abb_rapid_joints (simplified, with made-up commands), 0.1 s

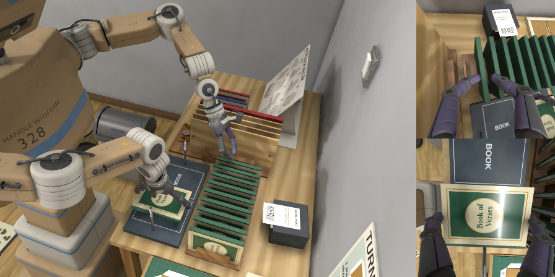R joints 91 -12 -103 60 -67 11 162, 405 46 77, -3 22 -98, 100 4 -2, 126, tips 0 -84 140, 0 85 139. L joints 106 37 -118 91 -42 -6 -128, 569 242 158, 51 -22 -83, -9 -97 21, 20, tips 0 19 146, 0 -18 147. Torso joints 506. Base. Camera 680 -473 914, -19 69 -69, 94 32 6
T_ROB_R: MoveAbsJ [91.1,-11.9,-102.9,59.6,-67.0,11.4,161.9], v10, fine, tool0;
T_ROB_R: g_MoveTo 126.1;
T_ROB_R: Set_thumb [0.0,-83.9,140.3];
T_ROB_R: Set_index [0.0,85.5,139.5];
T_ROB_L: MoveAbsJ [106.3,37.5,-117.5,91.0,-42.1,-5.9,-127.7], v10, fine, tool0;
T_ROB_L: g_MoveTo 19.6;
T_ROB_L: Set_thumb [0.0,18.6,145.9];
T_ROB_L: Set_index [0.0,-17.5,146.7];
Set_torso [506.3];
Set_base [0.0,0.0,0.0];

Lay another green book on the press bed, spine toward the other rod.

T_ROB_R: MoveAbsJ [87.7,-12.5,-105.4,57.5,-63.9,9.8,160.5], v200, fine, tool0;
T_ROB_R: Set_thumb [0.0,-67.3,146.7];
T_ROB_R: Set_index [0.0,60.8,148.8];
T_ROB_L: MoveAbsJ [106.3,37.5,-117.5,91.1,-42.2,-5.9,-127.7], v10, fine, tool0;
T_ROB_L: g_MoveTo 19.8;
T_ROB_L: Set_thumb [0.0,18.7,145.9];
T_ROB_L: Set_index [0.0,-18.2,146.4];
